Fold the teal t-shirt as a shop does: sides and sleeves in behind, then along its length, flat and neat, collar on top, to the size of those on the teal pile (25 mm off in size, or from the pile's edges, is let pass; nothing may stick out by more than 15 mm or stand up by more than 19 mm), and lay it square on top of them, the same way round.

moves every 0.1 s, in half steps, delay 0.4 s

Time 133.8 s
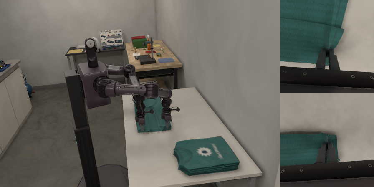C525 R533763647499600499512499401003e505655591 L484763642500600500512500401007e464660705

R497488501500500500500
hold
hold
hold
hold
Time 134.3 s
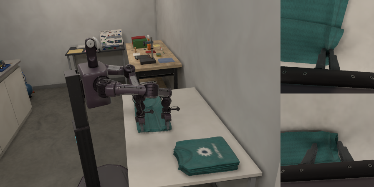C525 R533761647500600500512500401050e505654590 L484763642500600500512500401007e464661705

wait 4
R499502504
R500508506
hold
hold
R497498501500500500497
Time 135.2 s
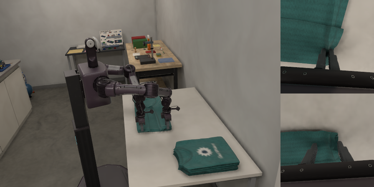C525 R533761647500600500512500401050e505654590 L484763642500600500512500401007e464660705

hold
hold
hold
hold
hold
R497502501
